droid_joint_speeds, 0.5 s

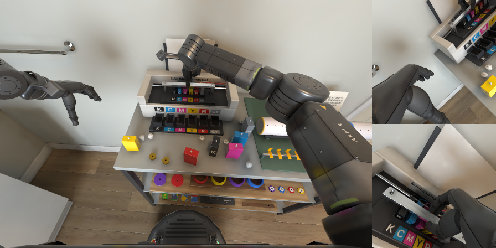R joints 85 8 -81 63 49 -74 61, 644 -7 152, 1 0 -100, 100 -6 1, 17, tips 14 30 124, 23 61 125, 6 62 125, -10 43 56, -22 42 51. L joints 42 74 -27 118 72 -74 22, 438 342 192, 0 0 -100, -97 25 0, 96, tips 15 12 123, 21 -106 124, 4 -106 125, -13 -107 122, -28 -104 102. Torso joints 317. Base. Head 0 50. Camera 81 3 562, 62 0 -78, 0 -100 0

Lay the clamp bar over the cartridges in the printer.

[0.00, 0.00, 0.00, 0.00, 0.00, 0.00, 0.00, 0.67, -0.003, -0.043, 0.010, 0.002, 0.031, 0.005, 0.001, 0.031, 0.006, 0.000, -0.005, 0.008, 0.000, -0.003, 0.004, 0.00, 0.00, 0.00, 0.00, 0.00, 0.00, 0.00, 0.00, 0.000, 0.000, 0.000, 0.000, 0.000, 0.000, 0.000, 0.000, 0.000, 0.000, 0.000, 0.000, 0.000, 0.000, 0.000, 0.000, 0.000, 0.000, 0.000, 0.00, 0.00]
